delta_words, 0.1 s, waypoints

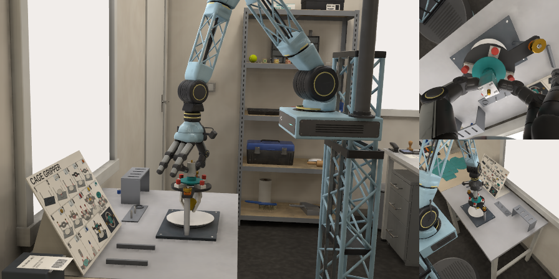R -55 373 1671, 0 100 0, -62 0 -78, 34, tips 0 -29 158, 30 124 157, 0 28 160, -30 125 157. Base. Camera 574, 0 15 99, 100 -3 0

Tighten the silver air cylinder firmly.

R right 2 away 1 cw 41 close 1t500500499i500500500m500498499r500501500 B500500500
